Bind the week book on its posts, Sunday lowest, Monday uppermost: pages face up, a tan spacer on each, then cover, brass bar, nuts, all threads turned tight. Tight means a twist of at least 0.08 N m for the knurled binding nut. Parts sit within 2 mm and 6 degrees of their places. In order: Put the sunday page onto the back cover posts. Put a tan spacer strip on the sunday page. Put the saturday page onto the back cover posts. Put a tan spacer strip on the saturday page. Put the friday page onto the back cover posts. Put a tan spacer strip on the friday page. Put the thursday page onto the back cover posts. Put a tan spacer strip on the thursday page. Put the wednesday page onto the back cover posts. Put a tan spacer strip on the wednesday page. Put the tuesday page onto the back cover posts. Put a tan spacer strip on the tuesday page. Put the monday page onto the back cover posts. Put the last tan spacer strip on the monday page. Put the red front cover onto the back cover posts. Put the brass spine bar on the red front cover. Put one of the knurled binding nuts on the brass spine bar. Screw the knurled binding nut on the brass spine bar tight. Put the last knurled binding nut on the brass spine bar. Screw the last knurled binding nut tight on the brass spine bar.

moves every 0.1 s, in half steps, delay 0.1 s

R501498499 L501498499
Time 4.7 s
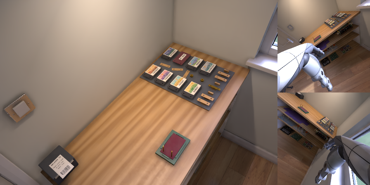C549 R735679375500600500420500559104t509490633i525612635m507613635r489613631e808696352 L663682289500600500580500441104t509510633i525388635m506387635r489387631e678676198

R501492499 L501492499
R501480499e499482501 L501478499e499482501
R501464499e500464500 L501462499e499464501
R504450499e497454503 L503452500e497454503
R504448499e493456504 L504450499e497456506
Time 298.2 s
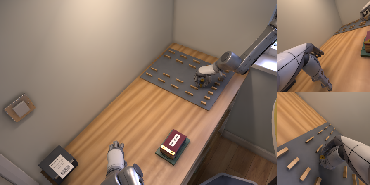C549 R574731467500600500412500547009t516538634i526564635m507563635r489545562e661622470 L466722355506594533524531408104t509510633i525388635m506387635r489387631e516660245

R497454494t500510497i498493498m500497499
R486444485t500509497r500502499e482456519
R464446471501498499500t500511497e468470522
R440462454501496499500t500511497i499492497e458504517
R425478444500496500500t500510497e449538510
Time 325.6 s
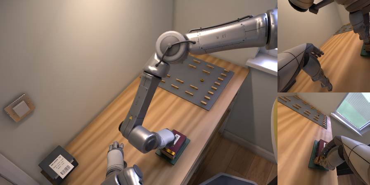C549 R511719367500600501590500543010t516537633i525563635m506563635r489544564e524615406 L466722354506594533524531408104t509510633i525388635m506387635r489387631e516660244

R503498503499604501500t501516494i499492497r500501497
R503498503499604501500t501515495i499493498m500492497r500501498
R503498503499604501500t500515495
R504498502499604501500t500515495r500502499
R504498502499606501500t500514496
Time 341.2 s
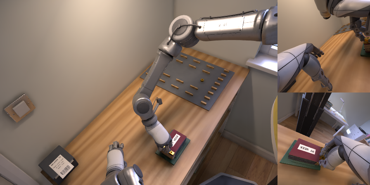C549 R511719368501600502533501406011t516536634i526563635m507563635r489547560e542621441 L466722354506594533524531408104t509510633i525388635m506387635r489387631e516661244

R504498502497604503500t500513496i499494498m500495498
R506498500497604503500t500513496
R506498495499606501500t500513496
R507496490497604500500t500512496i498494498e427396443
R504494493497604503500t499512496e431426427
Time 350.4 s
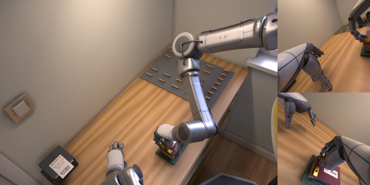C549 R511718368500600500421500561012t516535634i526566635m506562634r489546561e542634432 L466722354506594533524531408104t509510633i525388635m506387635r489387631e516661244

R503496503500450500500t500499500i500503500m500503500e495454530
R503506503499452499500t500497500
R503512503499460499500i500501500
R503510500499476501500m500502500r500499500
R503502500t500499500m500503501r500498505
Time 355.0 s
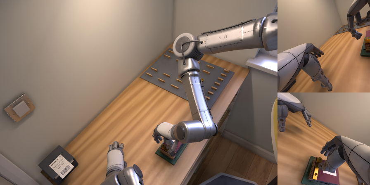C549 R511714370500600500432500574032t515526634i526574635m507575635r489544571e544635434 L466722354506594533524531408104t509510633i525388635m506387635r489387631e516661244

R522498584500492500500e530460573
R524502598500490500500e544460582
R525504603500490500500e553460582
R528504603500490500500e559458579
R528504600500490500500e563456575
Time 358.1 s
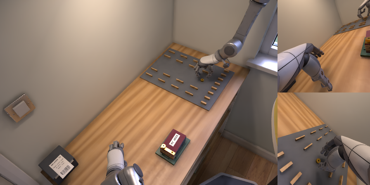C549 R577724478500600500408500539032t515527634i526574635m507575635r489544571e632595482 L466722355506594533524531408104t509510633i525388635m506387635r489387631e516661244

R499498496
Re491498503
hold
hold
hold
R503508500t501503500i500497500m500498500
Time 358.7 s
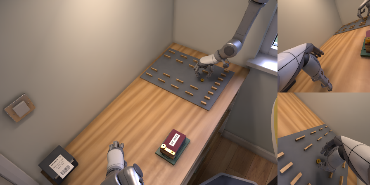C549 R577724478500600500408500539032t515527634i526574635m507575635r489544571e631594482 L466722355506594533524531408104t509510633i525388635m506387635r489387631e516661244

R503518500t501505500i500495500m500496500
R504524499i500495500
R503526497m500496500e499532499
R501524499t500506498i499497499e501526499
R501516499t500501500i499500500m500500501
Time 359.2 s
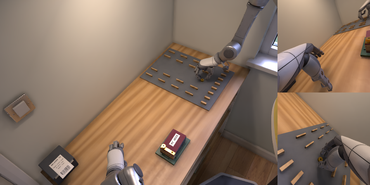C549 R577730478500600500408500539020t516533634i526569635m507570635r489544571e630601482 L466722355506594533524531408104t509510633i525388635m506387635r489387631e516661244

R501510499t500502500i500499500m500499500
R501506499t500506499i500497500m500497499r500500498
Rt500498500i501501500m500499500r500500501
Ri500502500
Rt499495501
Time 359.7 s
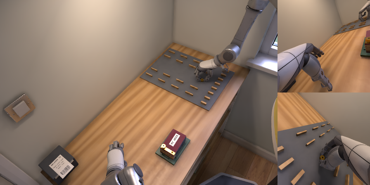C549 R578732478500600500408500539017t516535634i526568635m507568635r489544571e630602482 L466722355506594533524531408104t509510633i525388635m506387635r489387631e516661244

Rt500498500
Rt500501500i500499500m500498500
Rt501505500i500496500m500495500
Rt501504500
Rt501504500i500496500
Rt500505499m500497499r500500499
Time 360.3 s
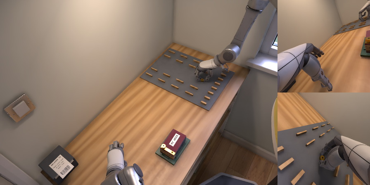C549 R578732478500600500408500539014t516535634i525566635m507565636r489544572e630602482 L466722355506594533524531408104t509510633i525388635m506387635r489387631e516661244

Rt501515495i499493497m500493496r500500497
Rt502524491i498489496m499489495
Rt502520493i498491497m499491496r500500497
Rt501518493i498490496m499491496r500500497
Rt501517494i498489496m500493497r500500497
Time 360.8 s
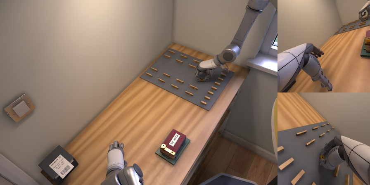C549 R578732478500600500408500539009t517539633i526566635m506562634r489544568e630602482 L466722355506594533524531408104t509510633i525388635m506387635r489387631e516661244

Rt501515494r500500497
R500496497t500514495m500494498r500500497
R500490497t500514495i498490497r500501497
R502480496t500514496r500501497
R503468497t500513496m500495498
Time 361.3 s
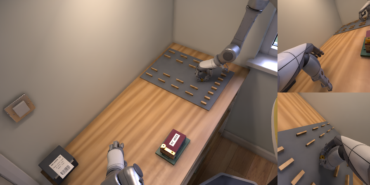C549 R577730478500600500408500539009t517538633i526565635m506562635r489545563e630601482 L466722355506594533524531408104t509510633i525388635m506387635r489387631e516661244

R500460497t500513496i499491497r500501498
R490448487t500512496i499492497m501496498
R479442475500498500500t500511497i499493498m501497499r500501499
R460452452t499510497
R442472433t499509497i498494498e466500505 Le498502504
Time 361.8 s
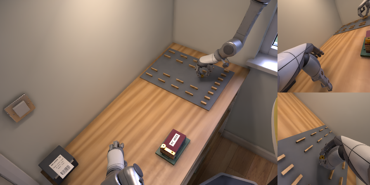C549 R574719475500600500408500538010t516538634i526565635m507562635r489546561e633592482 L467722355506594533524531408104t509510633i525388635m506387635r489387631e516661244

R433484423500498500500t499508497m500497498e450518509
R429490422t499507498i499495499m500498499e442528505
R432492419500498500500t499508497i499495498e435530504
R432492419t500511497i499493498m500497499e429534501
R432492416501498501500t500511497e424536498
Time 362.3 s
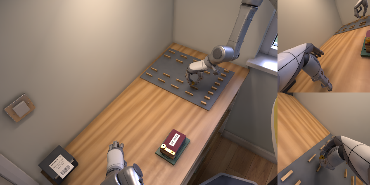C549 R555716454500600500407500537010t516537634i526565635m507563635r489546561e617599483 L466722355506594533524531408104t509510633i525388635m506387635r489387631e516661245

R434492416501496501500t500512496m499496498e422538494
R436492415t500511496e420540488
R439492412500498500500t499510497e416538483
R445492409500498500500t499509497e413538478
R450492404500498500500t499510497i498492497e413540472
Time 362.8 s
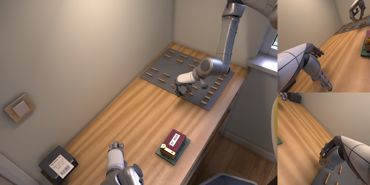C549 R536714429500600500406500535010t517538633i526565635m506562635r489546561e595609480 L466722355506594533524531408104t509510633i525388635m506387635r489387631e516661244

R457490403501498501500t499510497e417542468
R465490399t499510497e416544461
R472492397500496500500t499511497e418544454
R477492395t499512496e422544450
R486492395t499512496e427548443
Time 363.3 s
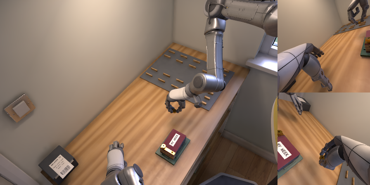C549 R527712402500600500405500532010t516537634i526565635m506562634r489546561e573621468 L466722354506594533524531408104t509510633i525388635m506387635r489387631e516661244

R495492392500498500500t499512496e430550437
R499492394t499511496e434548433
R500494398500498503500t499511496e440546428
R498496408499498501500t499511496e450540432
R498500419500498500500t499513496i498492497e458536438
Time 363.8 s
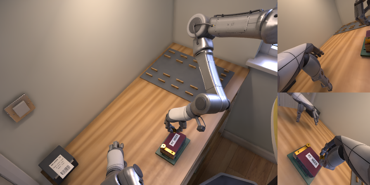C549 R525711377500600500405500531010t516538633i526565635m506562634r489546561e556634450 L466722354506594533524531408104t509510633i525388635m506387635r489387631e516661244

R496508440500498500500t499514496i498491497m501496499e472528450
R494516462t499514495m500495498e483520464
R494516479t499514495i498490497m500495498
R496514490t499513496i498491497m500496498
R499510493t499512496
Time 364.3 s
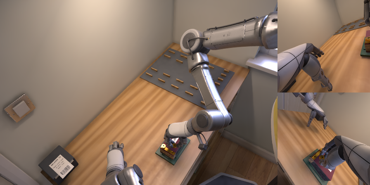C549 R523715364500600500405500530009t517538633i525565635m506562635r489546561e552640441 L466722354506594533524531408104t509510633i525388635m506387635r489387631e516661244

R499506496t498511497
Rt498511496m500497499
R503500500t498511496i499492497
Rt498511496
Rt498511497
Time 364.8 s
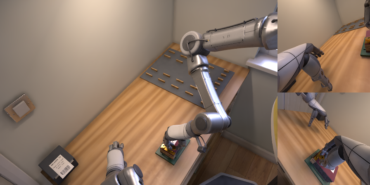C549 R523716363500600500405500530010t516538633i526565635m507562635r489546561e552641440 L466722354506594533524531408104t509510633i525388635m506387635r489387631e516661244

Rt498512496i498492497
Rt498513496i498491497m500496498
R501498501t498513495
R503498503t498513495
Rt498513496
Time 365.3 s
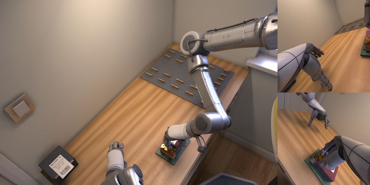C549 R523716364500600500405500530010t516538633i526565635m507562635r489546561e552640440 L466722354506594533524531408104t509510633i525388635m506387635r489387631e516661244

Rt498514496
Rt498516495i498490496m500495498
Rt498515495
R500500497t498514495i498491497m500496499
R499500493t498513496
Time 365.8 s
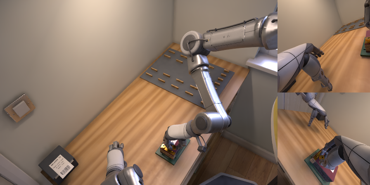C549 R523716364500600500405500530009t516538634i526565635m507562635r489546561e552641440 L466722354506594533524531408104t509510633i525388635m506387635r489387631e516661244

R496500490t498513496
R493500487t498512496m500496498
R495502489t498511496i498492497m500497498
R496502493t497510497m500498499
R500502497t497510497
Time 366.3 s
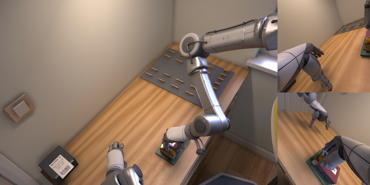C549 R521717361500600500405500530010t516537634i525565635m507562635r489546561e551642438 L466722354506594533524531408104t509510633i525388635m506387635r489387631e516661244

R501502499t498512496m500497499
R503502500t498513496
R503502500t498513496
R501502501t498513496
Rt497512496
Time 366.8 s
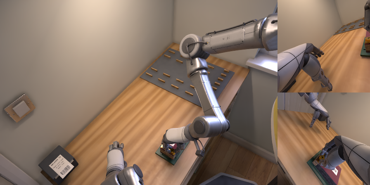C549 R521717361500600500405500530010t516538634i525565635m507563635r489546561e551642437 L466722354506594533524531408104t509510633i525388635m506387635r489387631e516661244

R503500503t497512496
R504500502t497512496
R504500499t497512496
R501500499t497512496
R503502500t497512496
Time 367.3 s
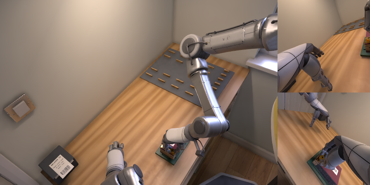C549 R521718361500600500405500530010t516538634i525565635m507563635r489546561e551643437 L466722354506594533524531408104t509510633i525388635m506387635r489387631e516661244

R503504500t497512496e496496498
Rt497512496
Rt497512496
Rt497512496
Rt497512496
Rt497512496
R503502500500508500500t497512496
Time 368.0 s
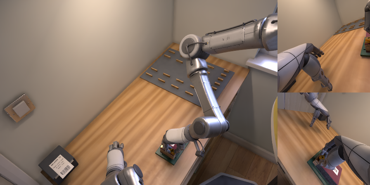C549 R521718361500600500405500530010t516538634i525565635m507563635r489546561e551642437 L466722354506594533524531408104t509510633i525388635m506387635r489387631e516661244

R503502500500524500500t496512496
R501500499500548500500t496513496e509542466
R500500497500574500500t496513496i499491498
R501502499500570500500t496513495
R503502500501538499500t496513496e511530471
